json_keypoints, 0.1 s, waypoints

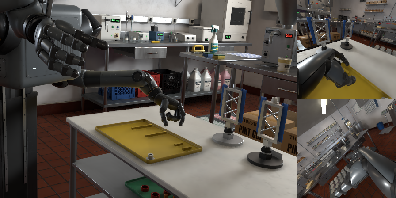R 511 -281 448, 91 32 -27, 32 -95 -4, 96, tips 17 -13 122, 29 106 123, 6 107 125, -18 107 121. L 353 408 101, 42 -52 -74, -79 -61 -2, 20, tips 24 -19 124, 26 -74 124, 6 -36 73, -12 -33 68. Base. Camera 940 -792 528, -49 84 -25, 85 52 7
{"right": {"points": [401.6, -318.5, 479.5, 492.4, -225.6, 449.7, 529.4, -335.4, 445.6], "thumb": [16.8, -12.7, 121.9], "index": [29.1, 106.0, 123.5], "middle": [5.6, 107.0, 124.6], "ring": [-18.0, 106.8, 121.1]}, "left": {"points": [303.2, 470.4, 190.7, 337.3, 395.7, 100.9, 368.9, 419.8, 101.6], "thumb": [24.5, -19.0, 123.8], "index": [26.1, -74.5, 124.5], "middle": [5.6, -36.2, 72.8], "ring": [-12.4, -32.9, 67.8]}, "base": [0.0, 0.0, 0.000]}

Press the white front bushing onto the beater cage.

{"right": {"points": [401.8, -318.6, 479.4, 492.4, -225.6, 449.6, 529.6, -335.4, 445.5]}, "left": {"points": [304.6, 421.8, 175.8, 329.6, 347.9, 82.5, 362.6, 368.8, 83.0], "thumb": [24.3, -18.5, 123.8], "index": [26.4, -73.7, 124.8], "middle": [5.6, -35.2, 74.4], "ring": [-12.8, -33.5, 66.9]}, "base": [0.2, 0.0, -0.001]}
